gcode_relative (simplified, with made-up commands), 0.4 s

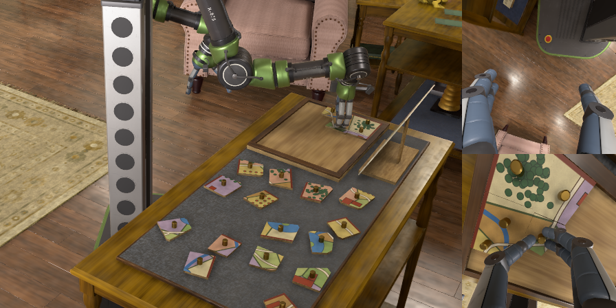R 552 -136 836, 0 0 -100, 9 -100 0, 11, tips 0 -14 145, 12 13 147, -12 16 147. L 128 221 739, 16 0 -99, -99 0 -16, 126, tips 0 75 145, 12 -74 147, -12 -74 147. Base. Camera 217 -2001 1826, 0 85 -52, 100 3 6

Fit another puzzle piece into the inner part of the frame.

T1 G91 G1 X0.5 Y-0.3 Z12.4 A0.2 B-0.1 C0.2 S16.7
T1 M100 (thumb) 0.0 -2.0 -0.2
